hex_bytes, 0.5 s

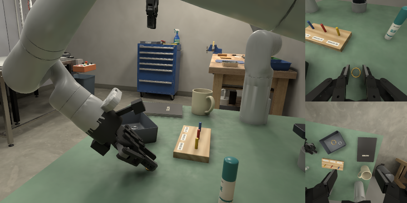R -4 -37 825, 0 100 0, 9 0 100, 85. L -6 272 470, 75 66 6, 8 0 -100, 31. Camera 301, 1 28 96, 100 -3 0

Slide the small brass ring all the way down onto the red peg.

8008008008008008000047DE7FD832800800800C11
